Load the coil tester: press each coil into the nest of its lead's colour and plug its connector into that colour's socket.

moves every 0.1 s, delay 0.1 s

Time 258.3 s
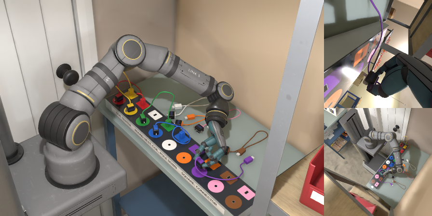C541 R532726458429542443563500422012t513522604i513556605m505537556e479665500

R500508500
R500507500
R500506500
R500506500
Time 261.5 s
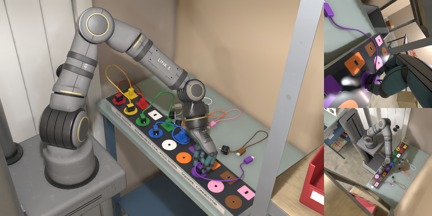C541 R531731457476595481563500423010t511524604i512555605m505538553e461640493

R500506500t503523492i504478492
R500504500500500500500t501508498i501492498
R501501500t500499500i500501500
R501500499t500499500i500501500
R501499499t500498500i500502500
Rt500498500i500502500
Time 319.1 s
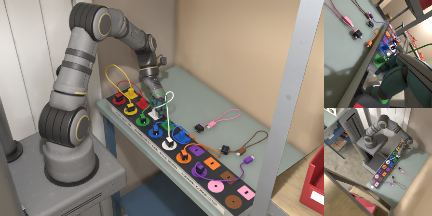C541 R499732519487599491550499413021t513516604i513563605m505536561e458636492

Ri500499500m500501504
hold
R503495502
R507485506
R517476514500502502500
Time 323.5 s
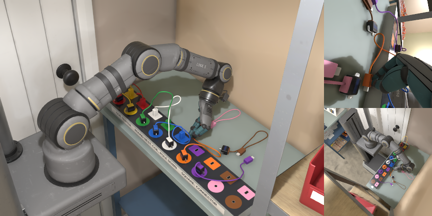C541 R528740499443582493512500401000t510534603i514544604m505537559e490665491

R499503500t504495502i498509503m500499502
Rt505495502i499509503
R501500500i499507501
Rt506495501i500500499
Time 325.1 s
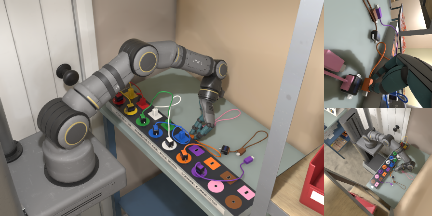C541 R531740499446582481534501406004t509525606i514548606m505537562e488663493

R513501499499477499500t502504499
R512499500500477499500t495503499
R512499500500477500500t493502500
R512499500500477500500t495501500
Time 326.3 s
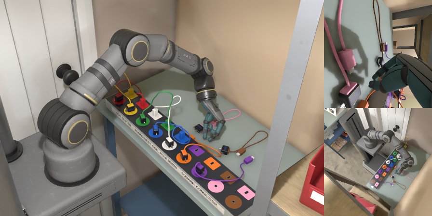C541 R540741498465582455579500438000t513531605i514548606m505537562e482657495

R496495495502501499500
R493492492503503497500
R490491489504505496500
R487492487506506495500
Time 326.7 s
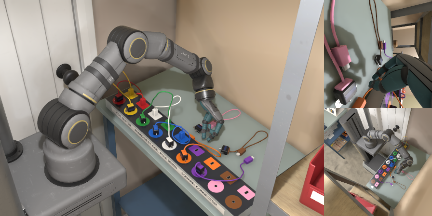C541 R539739496466584457578500437000t513531605i514548606m505537562e481654494

R485496485506506495500
R486502486507506494500
R488508487506506494500
R491512491505506495500
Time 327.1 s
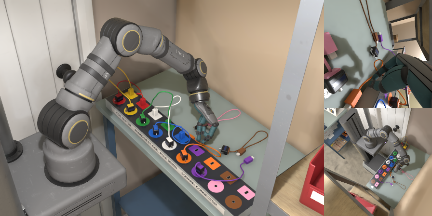C541 R534739492469588466573500432000t513531605i514548606m505537562e477647491

R495513494504505496500
R497511497503503498500
R499508498
hold
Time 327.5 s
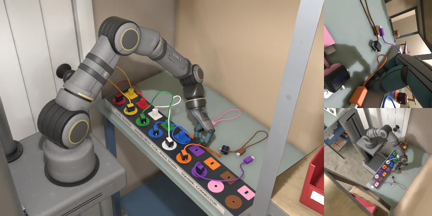C541 R532743490471591471570500428000t513531605i514548606m505537562e476646491

hold
R500502500
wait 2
R504501502502500499500i500501500
R508500504503501497500
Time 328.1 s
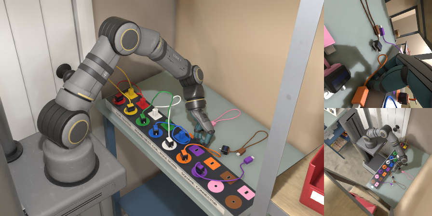C541 R532743490471591472569500428000t513531605i513548606m505537562e476646491

R513500508505502495500
R517499509506502493500
R520499511507503492500
R521499511508503492500
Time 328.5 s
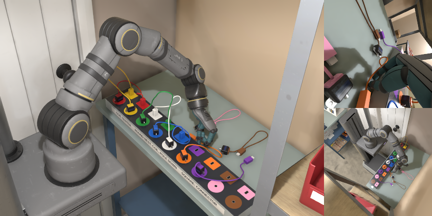C541 R536743492475594476568500427000t512531605i513548605m505537562e477646491

R521500511507503493500
R521500511506502493500
R521500512
R521500512
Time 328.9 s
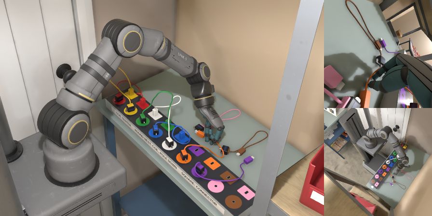C541 R543743496482597484566500425000t512531605i514548605m505537562e478648491

R519500511
R515500508501500500500
R509500505
hold
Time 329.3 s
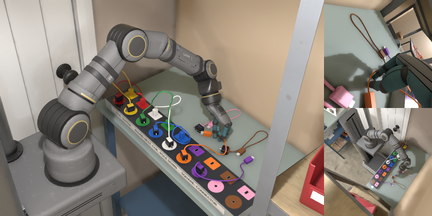C541 R549743500484598486565500424000t512531605i514548605m505537562e481652492

hold
R501500500
hold
hold
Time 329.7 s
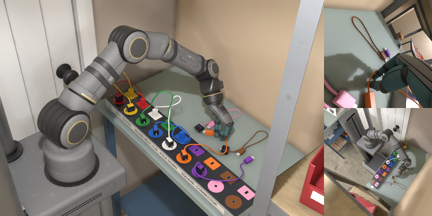C541 R550743501484598486565500424000t513531605i513548605m505537562e482653492

Ri499500500
Re493503509
Re487507516
Re482510521
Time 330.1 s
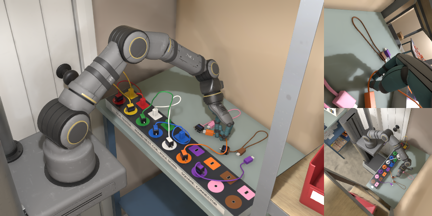C541 R550743500484598486565500424000t513531605i513548605m505537562e481653493

Re481513522
Re481515522
Rt500499500e482517521
R501494500501498502500t500493500i499507500
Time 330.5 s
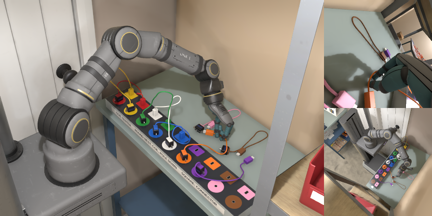C541 R550743500484598486565500424000t513531605i513548605m505537562e475657500

R501485500503496504500t500488500i498514499
R502477499505494509500t500487500i499514500
R503474499508491513500t500490500i500510500
R504475499509489516500t500493500i500506500
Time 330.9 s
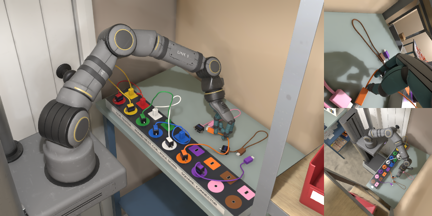C541 R550739501481597488568505427013t513522605i512558605m505537562e473657501

R504478499510487517500t500497500i500501500
R504480499511486517500t500499500
R504481499512486516500
R504482500512485515500
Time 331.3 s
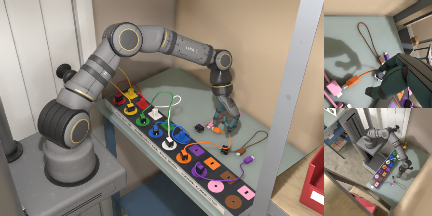C541 R551732501464593495574526438021t512516605i512563605m505537562e478651494

R504483500513484514500
R504483500513484513500
R504483500514484513500
R505482501515483511500
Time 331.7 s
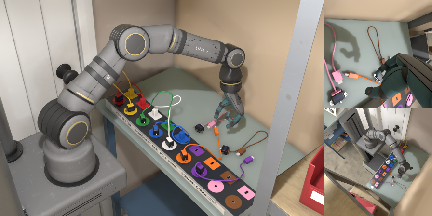C541 R551726501449586500578546457021t512516605i512563605m505537562e483648486

R505482501515483510500
R506482502516483508500
R506483502516483507500
R507484503516482506500
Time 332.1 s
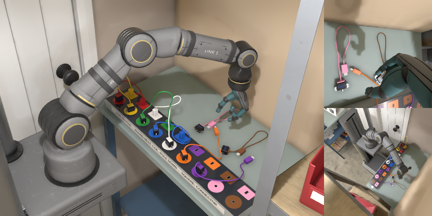C541 R553720502439579503577560481021t512516605i512563605m505537562e488648480

R508485503517482505500
R510486504517482504500
R511488505518483503500
R513492506518483501500
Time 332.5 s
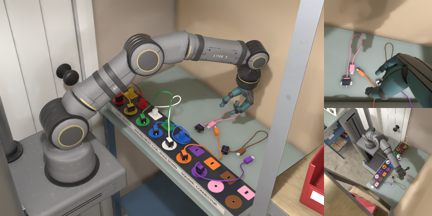C541 R555715503433574504574566509021t512516605i512563605m505537562e493650474

R514497507518484499500
R514503507518484497500
R512508506519485496500
R510512505519485495500
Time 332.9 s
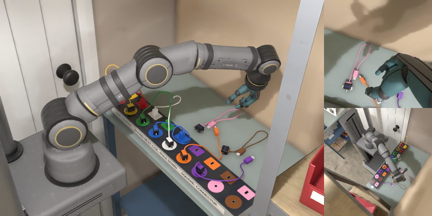C541 R559713505432574506570561537021t512516605i512563605m505537562e498656470

R508514504519486493500
R506516503518486493500
R505516502518485493500
R504517502517484494500
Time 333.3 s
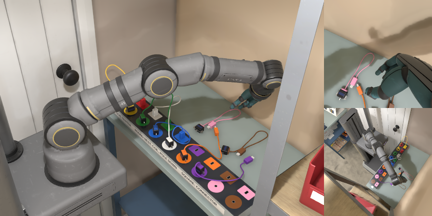C541 R562717507436576511565546560021t512516605i512563605m505537562e501660466

R503517501517483494500
R502517500517483495500
R501517500517483496500
R500517499517483497500
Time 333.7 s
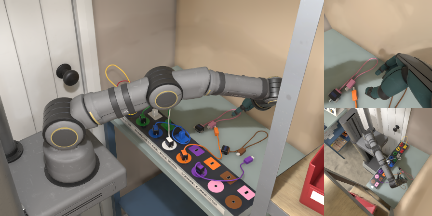C541 R563723508439578514554529579021t512516605i512563605m505537562e504667462

R498517498517483496500
R495517496517483495500
R491516494518484495500e502545496
R486516491517483497500e498542498
